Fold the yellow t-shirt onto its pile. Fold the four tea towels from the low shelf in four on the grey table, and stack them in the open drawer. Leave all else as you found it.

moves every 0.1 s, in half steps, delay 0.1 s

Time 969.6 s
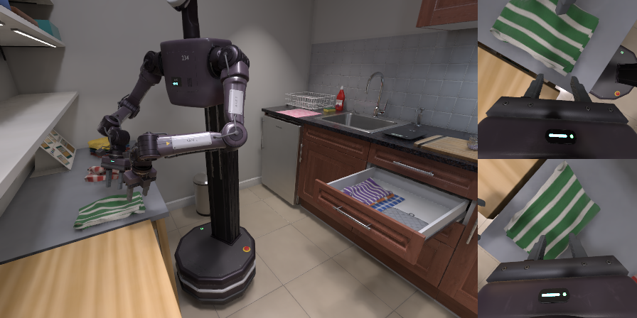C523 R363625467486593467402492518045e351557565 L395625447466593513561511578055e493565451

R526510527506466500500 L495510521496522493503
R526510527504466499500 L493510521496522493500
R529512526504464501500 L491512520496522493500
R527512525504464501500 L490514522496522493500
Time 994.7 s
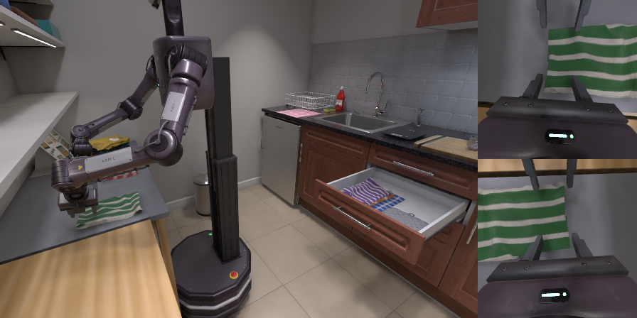C523 R335634456516585450412489454058e357557558 L348634432468585541588511546058e444559410

R485520492508500485496 L488518491508500485500
R487520493508500485500 L489518493508500485500
R491520494508500485495 L491520494506500485500
R495520497508500485500 L495520497506500485500
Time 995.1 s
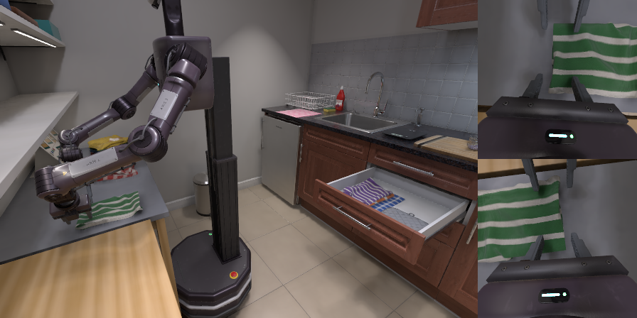C523 R332639454526585455412501453053e355553544 L345639430476585546588499547058e432556412

R498516500507500487500 L496516499505500489500
R499510504 L502512500503500495500
R503506505 L504508501500500498500
R509508506 L505506503
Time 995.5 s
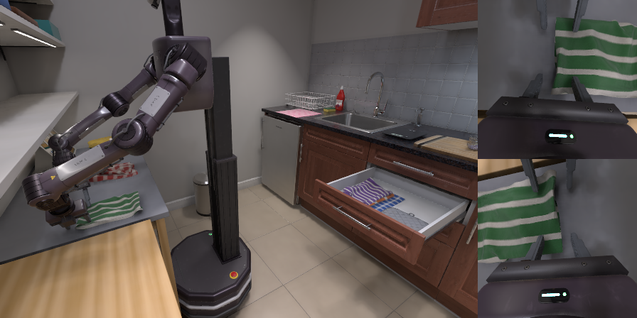C523 R331643453532585458412510453053e355545527 L344642429482585550588491547058e421552415

R507506506e512478453 L503506503
R503504505e510480459 L503506503
R501502504502502500496e504492484 L501504502500500500495
R504502507 L501504502
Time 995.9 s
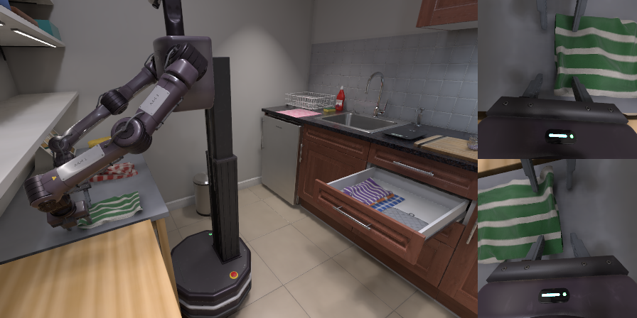C523 R331644453532585458412510453052e357542519 L344644430482585549588491546058e419551416

L503504503500500498500
R504502507500500498500
hold
hold
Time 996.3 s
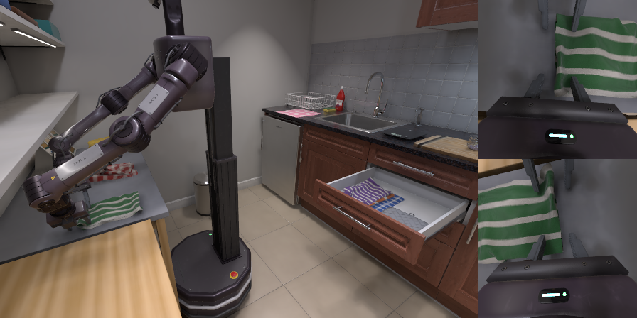C523 R331644453532585458412510453048e357542520 L344644429483585550588491546054e418551417

hold
hold
hold
R508502508502500499495 L507504506499500498495
hold
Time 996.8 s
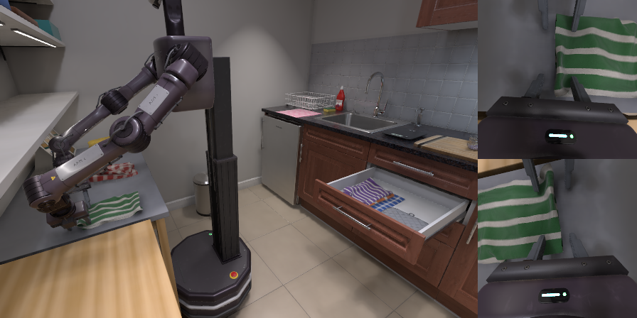C523 R331644453532585458412510453048e357542520 L344644429482585549588491546054e418551417

R510502509502500499490 L509502506501500496489
R512502509503500497500 L511502507
R514502510503500495486 L511502507503500497494
R518502511 L513502507503500497500
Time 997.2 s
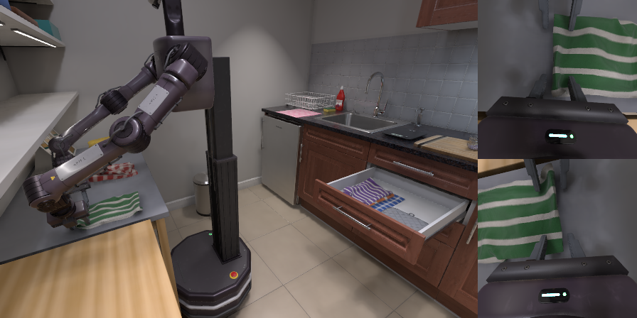C523 R330644453533585458412511453035e357542519 L344644430484585550588490547038e418551417

R520502511503500495494 L515502508501500496494
R521502514506500493500 L514502510501500494500
R523502514506500493494 L512502509501500494495
R523502514e495504513 L514502510501500494500
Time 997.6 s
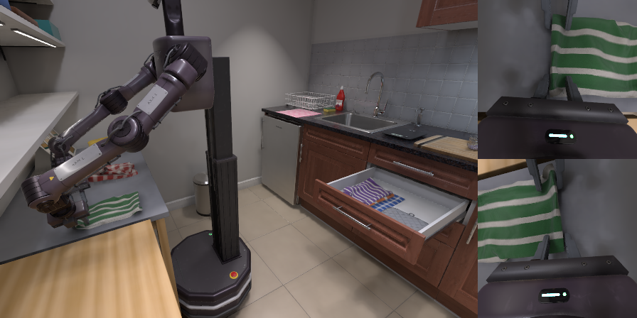C523 R331644453534585460412514454025e358541518 L345644430485585551587487547028e417550417

R524502512501500496494e488506522 L514504510501500496493
R524502512e491508520 L516504510
R520502511503500497495e492506516 L516504510501500496494
R520502511e495504511
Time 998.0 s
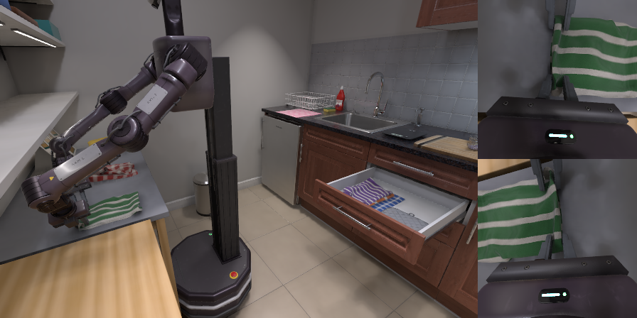C523 R332644454535585460412515454016e356542522 L346644431487585551587485547017e417550417

R518504511500498498494e498504508 L513504507500502498494
R518504511e500504506 L515504508500502500500
R518504511502500499495e503506505 L515506508500500500494
R518504511e503506503 L516506508
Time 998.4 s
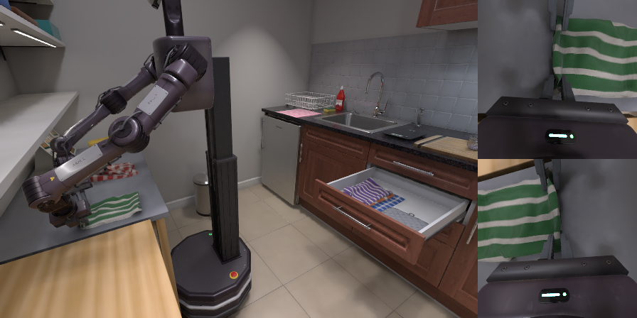C523 R333644454536584460413515453011e354542525 L347644431487584552587485546011e417551417

R518506511500500498494e503506503 L516506508500500498495
R517506513500500498494e503504503 L516508508499500498495
R515506512502500499495e504504501 L516510508
R514506510502500499495e505504497 L516510508
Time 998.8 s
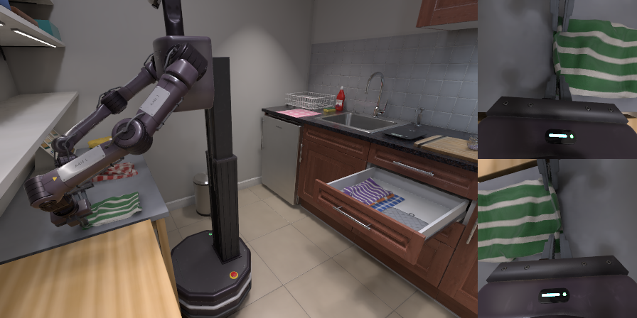C523 R334644455536584460413515454010e353543528 L347643432486585551587486547005e420552416

R514506510502500499495e506504493
Re507502489 L515510508501502496490
hold
hold
